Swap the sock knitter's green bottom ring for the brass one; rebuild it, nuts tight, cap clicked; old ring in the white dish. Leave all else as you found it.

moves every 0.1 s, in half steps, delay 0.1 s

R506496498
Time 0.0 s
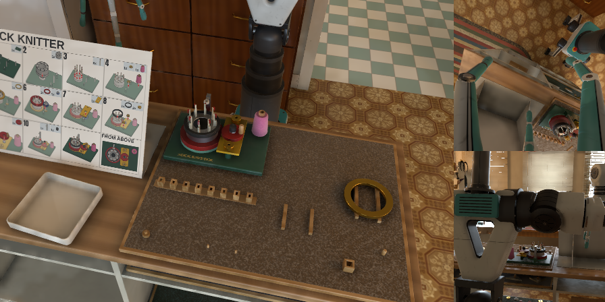C547 R428650505500600500597500477175t500404700i583548700m417548700e394612579

hold
R505498496e502482510
Re503472514
Re503460520
Re504450524
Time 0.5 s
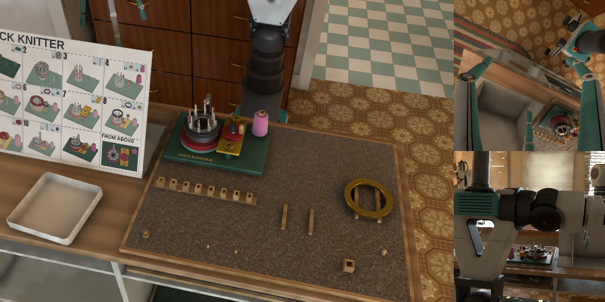C547 R428650505500600500597500477175t500404700i583548700m417548700e395609580

Re504444524
R504498499e504442524
Re504442522
Re506440521
Re505438519
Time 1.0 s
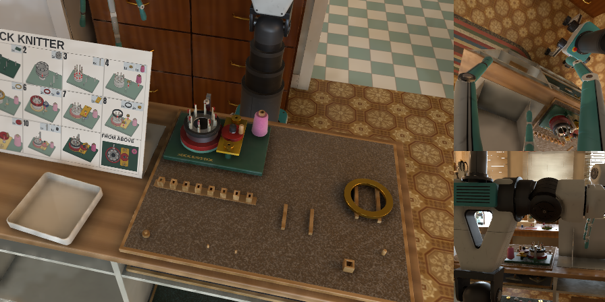C547 R428650504500600500597500477175t500404700i583548700m417548700e395599584

Re505438519
Re504442518
Re504446516
R504496501e503448514
Re502450512
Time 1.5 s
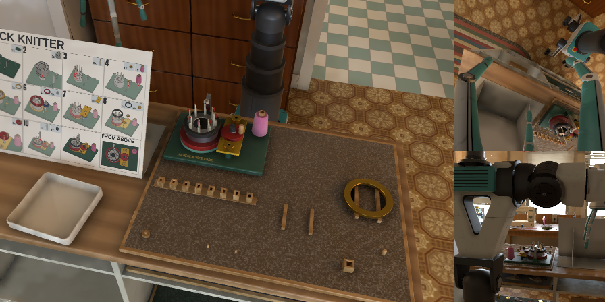C547 R428650505500600500597500477175t500404700i583548700m417548700e396589586

Re502452510
R504496499e502456510
Re501462508
Re501468508
R504496501
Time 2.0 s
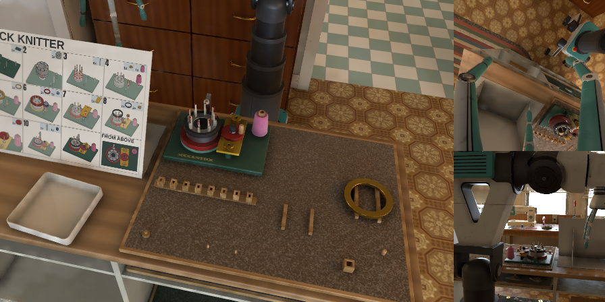C547 R428650504500600500597500477175t500404700i583548700m417548700e396583587

hold
hold
hold
B501502500
B506510500
B513523500
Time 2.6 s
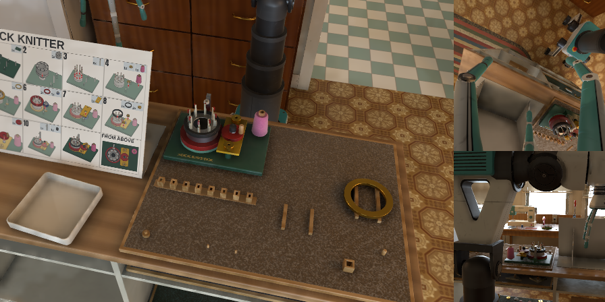C547 R428650504500600500597500477175t500404700i583548700m417548700e397582585

B520536500
B524544500
B526546500
B524543500
R500498500 B519534500
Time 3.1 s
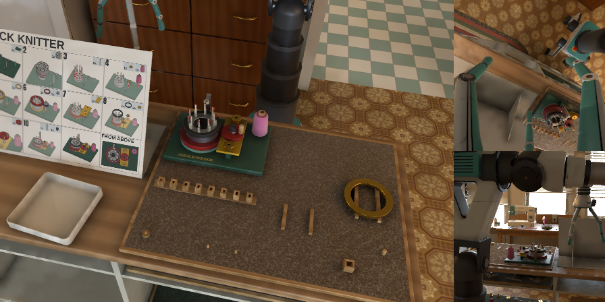C547 R448649487500600500597500477175t500404700i583548700m417548700e417584567

B513521501
hold
hold
R488502509
hold
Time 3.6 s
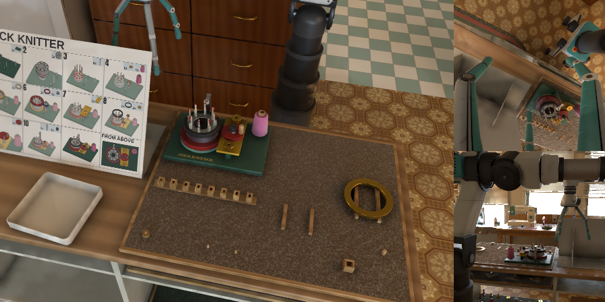C547 R454649481500600500597500477175t500404700i583548700m417548700e421580564

hold
hold
hold
hold
hold
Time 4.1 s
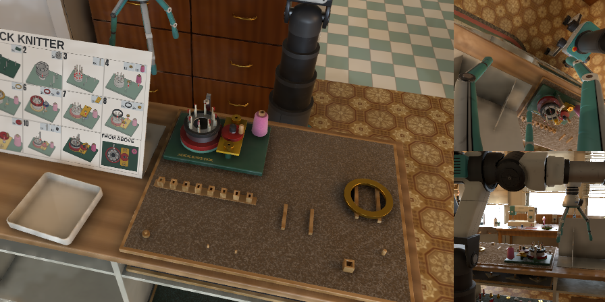C547 R453650481500600500597500478175t500404700i583548700m417548700e421582564

hold
R503498501500498500500
R504496501500484500500t500506500i495497500m505497500
R506496498500464500500t500512500i490494500m510494500
R509496497500432500500t500512500i490494500m510494500
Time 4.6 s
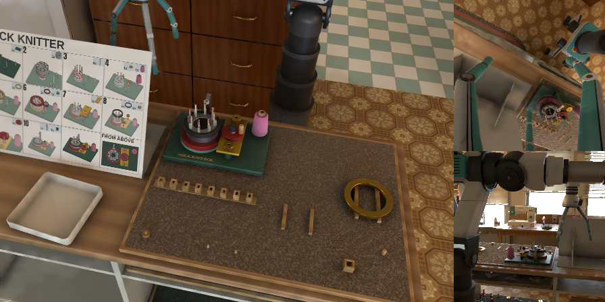C547 R453650481500600500598500480175t500406700i582547700m418547700e421582564

R511496496500404500500t500511500i491495500m509495500
R513494495500382500500t500511500i490495500m510495500
R513494495498372501500t500511500i491495500m509495500
R513494495498366501500t500511500i491494500m509494500
R513494495498364501500t500511500i491494500m509494500
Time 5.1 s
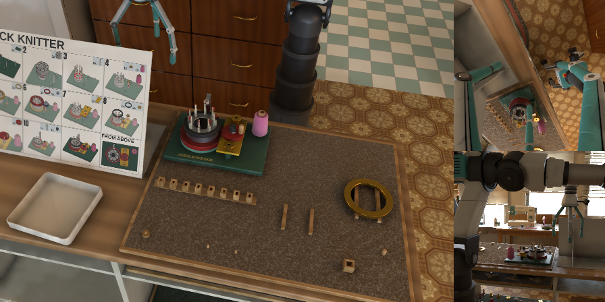C547 R455649480500600500582500558132t500429700i563536700m437536700e421586561

R513494495500362500500t500511500i490495500m510495500
R513494495501362502500t500511500i490495500m510495500
R513496495501364502500t500511500i490495500m510494500
R513496495500364500500t500511500i490494500m510494500
R513494495500364500500t500512500i490494500m510494500
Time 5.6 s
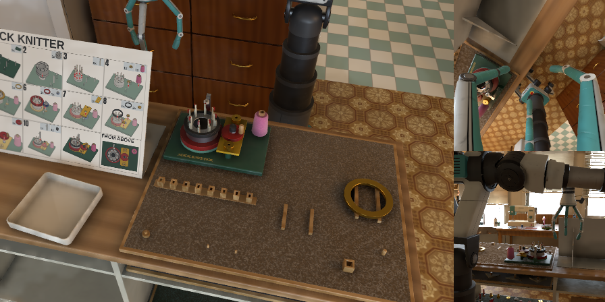C547 R457649479500600500491500600094t500448700i547527700m453527700e421590558

R513494495500362500500t500512500i490494500m510494500
R513494495500362500500t500512500i490494500m510494500
R513496495500362500500t500512500i490494500m511494500
R513496495500364500500t500513500i489494500m511494500
R513494495500364500500t500513500i489494500m511494500
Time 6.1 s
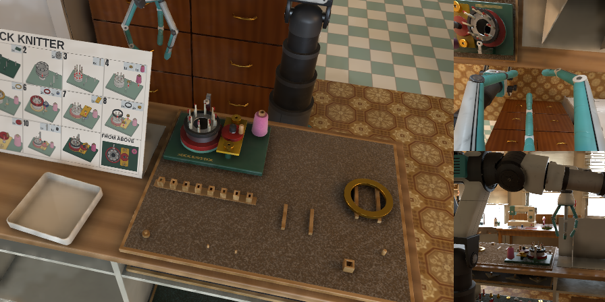C547 R459648478500600500414500551059t500466700i532519700m468518700e421593555

R513494495500362500500t500511500i489494500m511494500
R513494495500362500500i495497500m505497500
R513494495500362500500i495497500m505497500
R514496497500364500500t500504499i496497499m504497499
R514496497500372500500t500508498i490494497m510494497
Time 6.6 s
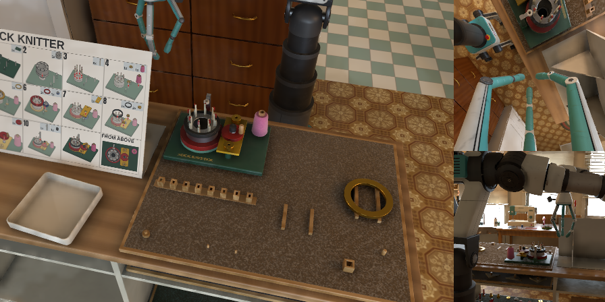C547 R462647477500600500418500443027t500481700i518511700m482510700e421597552

R511496496500384500500t500499500i499499500m501499500
R509494497500408500500m498501501
R508496499500434500500
R506496500500464500500t500499500
R504498501500484500500
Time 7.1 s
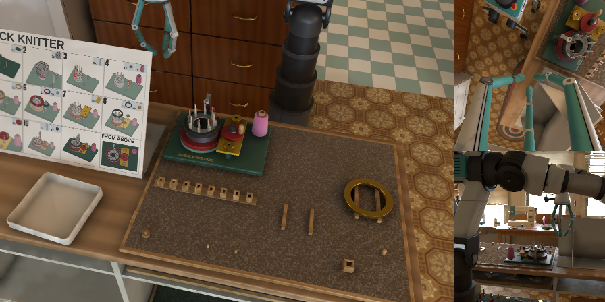C547 R463647476500600500477500403023t500482700i516509699m485509699e422598550

hold
hold
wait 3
R505496502
R507494502
R507494502
